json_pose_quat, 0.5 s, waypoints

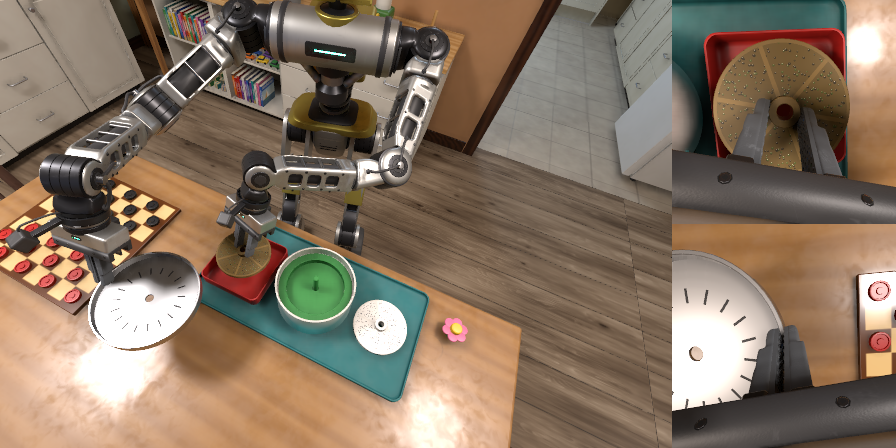R 645 -329 165, 37 -6 -93, -15 -99 0, 3. L 493 -120 97, 30 -19 -93, -52 -85 0, 27. Base. Camera 834 99 724, -58 -3 -81, -16 98 8
{"right": {"position": [0.645, -0.329, 0.165], "rotation": [0.016, 0.979, -0.073, 0.191], "gripper": 0.003}, "left": {"position": [0.493, -0.120, 0.097], "rotation": [0.050, 0.946, -0.268, 0.175], "gripper": 0.027}, "base": [0.000, 0.000, 0.000]}

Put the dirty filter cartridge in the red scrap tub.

{"right": {"position": [0.645, -0.329, 0.166], "rotation": [0.013, 0.978, -0.074, 0.192], "gripper": 0.000}, "left": {"position": [0.493, -0.120, 0.082], "rotation": [0.050, 0.946, -0.267, 0.176], "gripper": 0.000}}
